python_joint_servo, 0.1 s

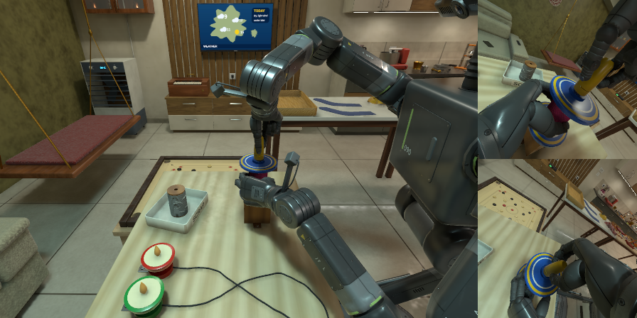R joints 124 -1 -115 76 -66 111 -20, 460 -40 247, 0 0 -100, -9 -100 0, 20, tips 13 29 124, 24 64 125, 6 64 125, -10 42 56, -22 42 51. L joints 28 24 -36 116 44 -45 71, 461 -36 141, -2 -93 -37, -100 2 0, 49, tips 16 -13 124, 24 -77 125, 7 -77 125, -11 -43 56, -22 -42 51. Torso joints 267. Base. Camera 422 575 537, 13 -87 -47, -99 -15 0
right.servo_j([2.156, -0.016, -2.000, 1.326, -1.159, 1.945, -0.349])
right.gripper.move(0.020)
right.move_thumb(0.013, 0.029, 0.124)
right.move_index(0.024, 0.064, 0.125)
right.move_middle(0.006, 0.064, 0.125)
right.move_ring(-0.010, 0.042, 0.056)
right.move_little(-0.022, 0.042, 0.051)
left.servo_j([0.485, 0.427, -0.628, 2.018, 0.762, -0.782, 1.240])
left.gripper.move(0.049)
left.move_thumb(0.016, -0.013, 0.124)
left.move_index(0.024, -0.077, 0.125)
left.move_middle(0.007, -0.077, 0.125)
left.move_ring(-0.011, -0.043, 0.056)
left.move_little(-0.022, -0.042, 0.051)
torso.move(0.267)
base.move(0.000, 0.000, 0.000)

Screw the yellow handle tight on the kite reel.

right.servo_j([2.111, -0.045, -2.016, 1.171, -1.023, 2.018, -0.137])
right.gripper.move(0.006)
right.move_thumb(0.014, 0.032, 0.123)
right.move_index(0.024, 0.063, 0.124)
right.move_middle(0.006, 0.063, 0.124)
right.move_little(-0.021, 0.041, 0.051)
left.servo_j([0.482, 0.430, -0.627, 2.019, 0.763, -0.782, 1.239])
left.gripper.move(0.034)
left.move_thumb(0.015, -0.034, 0.121)
left.move_index(0.023, -0.067, 0.123)
left.move_middle(0.006, -0.066, 0.122)
